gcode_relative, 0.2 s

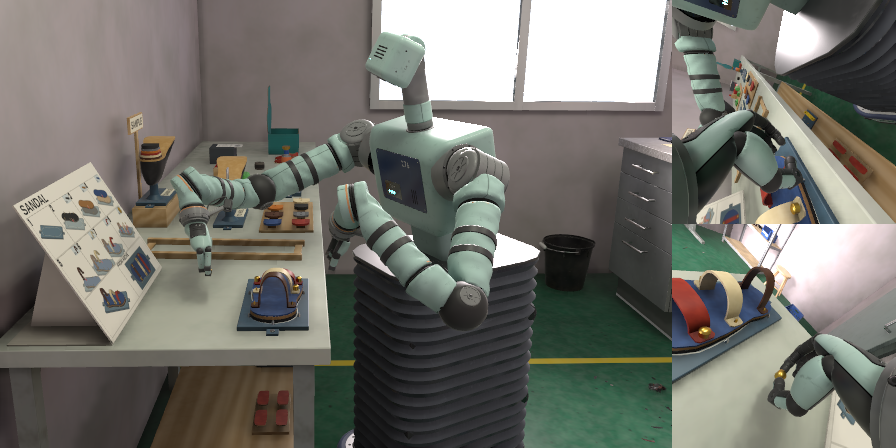R 602 -22 53, -10 3 -99, 29 96 0, 3, tips 14 27 90, 15 48 92, 5 37 58. L 365 91 69, 30 -15 -94, 46 89 0, 11, tips 15 -23 90, 14 -56 92, 5 -37 62. Base. Camera 1001 1307 548, -45 -85 -27, -88 47 1

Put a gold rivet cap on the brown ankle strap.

T1 G91 G1 X-15.5 Y43.8 Z2.7 A-0.2 B0.0 C-3.1 S0.0
T2 G91 G1 X0.0 Y0.0 Z0.0 A0.0 B0.0 C0.0 S11.3
